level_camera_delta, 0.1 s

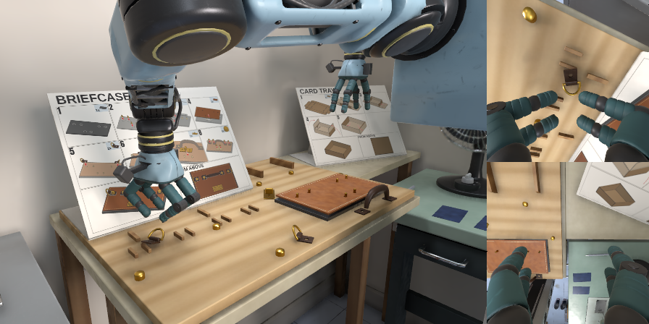R 317 96 993, -1 100 -1, 74 1 67, 112, tips 19 -66 131, 19 66 131, -19 66 131, -19 -66 131. L -152 255 563, -1 100 5, -88 -3 47, 24, tips 19 20 109, 19 -20 109, -19 -20 109, -19 20 109. Base. Camera 314, 0 26 97, 100 1 0

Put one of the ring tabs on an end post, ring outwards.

R500500500t500499500m500500500r500500500 L487513494498489501500t500500500i500500500m500500500r500500500 B500500500
